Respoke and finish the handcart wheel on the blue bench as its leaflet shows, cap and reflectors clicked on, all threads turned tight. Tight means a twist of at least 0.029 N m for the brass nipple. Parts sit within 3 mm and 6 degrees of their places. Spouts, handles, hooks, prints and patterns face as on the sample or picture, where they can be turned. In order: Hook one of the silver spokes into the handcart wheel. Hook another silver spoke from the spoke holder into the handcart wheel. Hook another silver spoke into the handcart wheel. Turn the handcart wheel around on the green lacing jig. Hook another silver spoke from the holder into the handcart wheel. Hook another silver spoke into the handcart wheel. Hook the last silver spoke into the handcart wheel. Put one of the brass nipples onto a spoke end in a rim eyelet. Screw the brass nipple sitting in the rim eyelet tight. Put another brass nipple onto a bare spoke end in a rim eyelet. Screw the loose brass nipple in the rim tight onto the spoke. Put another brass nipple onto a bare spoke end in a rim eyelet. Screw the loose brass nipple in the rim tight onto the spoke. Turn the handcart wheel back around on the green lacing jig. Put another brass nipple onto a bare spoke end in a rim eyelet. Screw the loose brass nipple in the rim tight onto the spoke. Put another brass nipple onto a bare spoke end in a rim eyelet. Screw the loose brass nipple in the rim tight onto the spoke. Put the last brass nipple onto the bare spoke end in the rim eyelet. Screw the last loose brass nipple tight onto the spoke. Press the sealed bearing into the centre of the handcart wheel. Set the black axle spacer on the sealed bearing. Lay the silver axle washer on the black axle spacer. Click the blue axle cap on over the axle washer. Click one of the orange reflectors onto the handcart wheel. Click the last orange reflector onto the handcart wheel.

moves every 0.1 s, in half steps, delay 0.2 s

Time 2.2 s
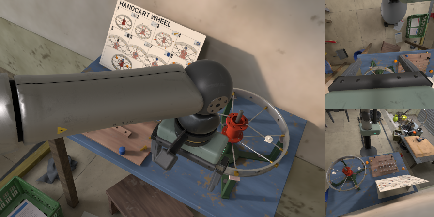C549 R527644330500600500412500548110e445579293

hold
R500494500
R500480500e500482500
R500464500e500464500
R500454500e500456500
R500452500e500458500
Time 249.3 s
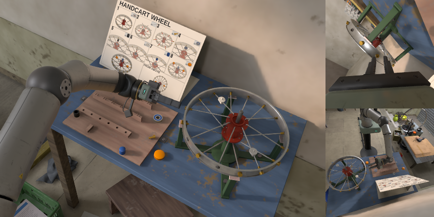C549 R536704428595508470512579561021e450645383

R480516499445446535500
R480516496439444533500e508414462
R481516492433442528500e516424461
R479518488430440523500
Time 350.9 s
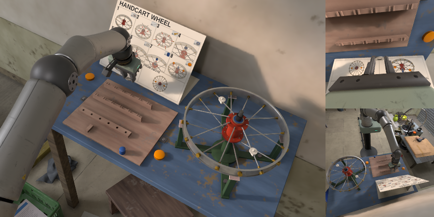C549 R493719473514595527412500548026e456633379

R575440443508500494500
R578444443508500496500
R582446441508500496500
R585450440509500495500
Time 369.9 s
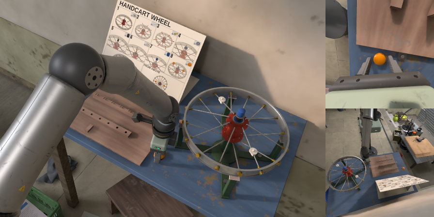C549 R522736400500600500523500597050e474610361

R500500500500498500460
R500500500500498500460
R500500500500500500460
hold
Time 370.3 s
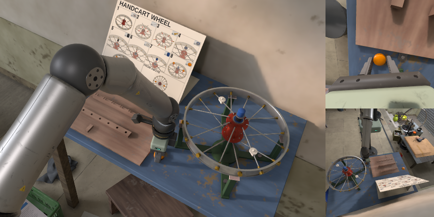C549 R522737400500600500523500597035e475611362

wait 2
R498492499
R498482499
R498462496
R499442492
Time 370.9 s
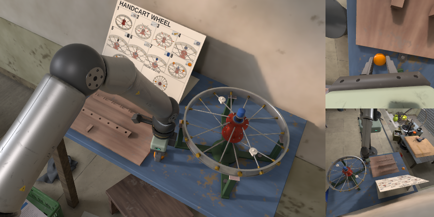C549 R522736400500600500523500597034e475610361

R501418486500502500500
R507400482
R518392478499504502500
R532392477499506502500
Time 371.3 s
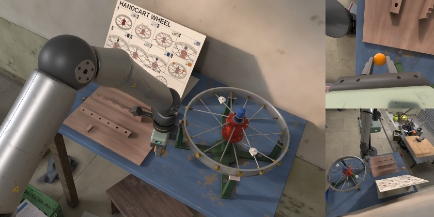C549 R522723398500600501523499597034e471602357

R552400475500508500500
R568408473500508500500
R584424476499510502500
R597438479500512500500
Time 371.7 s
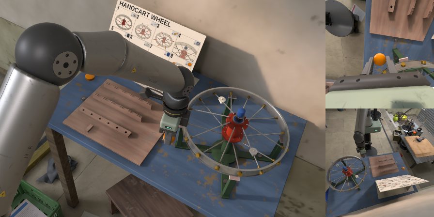C549 R529700393500600501527499596034e468591348

R606454481500512500500
R613466482500512500500
R618482483500512500500
R616494484501512498500
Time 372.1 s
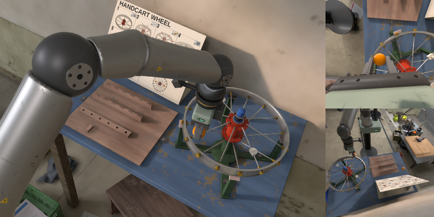C549 R549685388500600500535500594034e477593344

R610512489501510498500
R597526492500510500500
R576534492
R553534495501504498500
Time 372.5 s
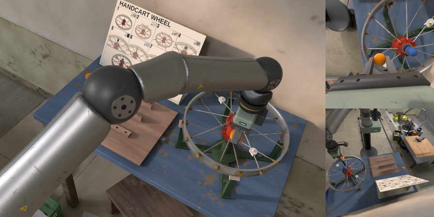C549 R575683384499600500544500590034e495609344

R530526498
R514520501
R504508501
hold
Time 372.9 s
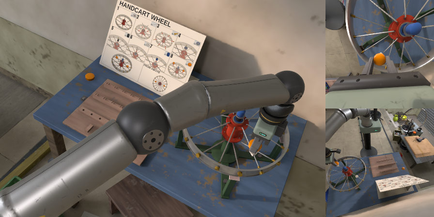C549 R587691382499600500547500588034e507626342

R500500500
hold
R500502500
R498504499498502499500
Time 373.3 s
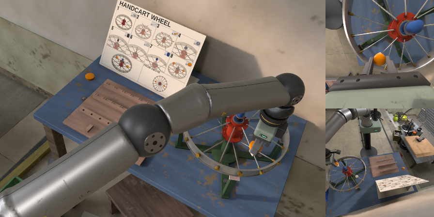C549 R588692382500600500547500588034e507627342

R498508499
R499508502
R502508501
R500510500
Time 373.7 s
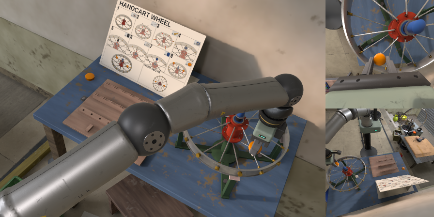C549 R588693382500600500548500588034e507627342

R500510500
R499508502
R500508500
R500506500
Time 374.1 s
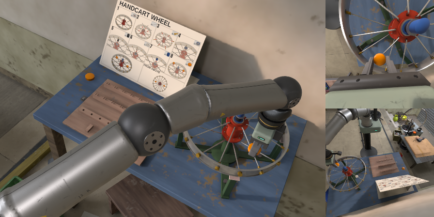C549 R588695382500600500548500588034e507627342

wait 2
R500506500
R500510500
R500514500
R500518500
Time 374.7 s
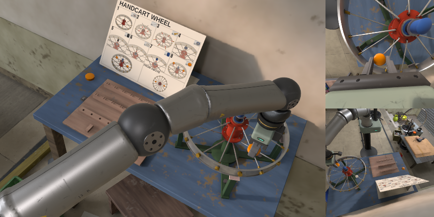C549 R588696382500600500548500588034e507627343

R500520500
R500524500
R500528500
R500532500
R500538500
R500542500
R500546500
R500550500
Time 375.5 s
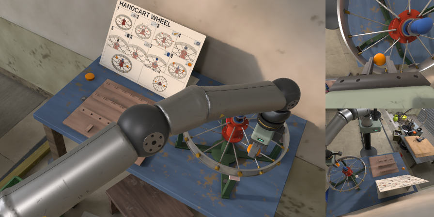C549 R588696382501600500548500588034e507628343

R503504503500500500500
R502504501
hold
hold
hold
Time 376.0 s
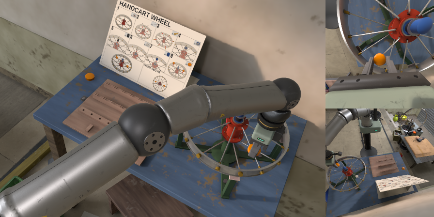C549 R588696382501600500547500588034e507627343

hold
R500500500
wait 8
R500500500500500500511
hold
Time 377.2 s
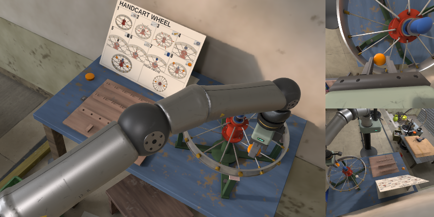C549 R588696382501600500548500588034e507627343

hold
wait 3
R498496499
R496490499
R483476502500496500500
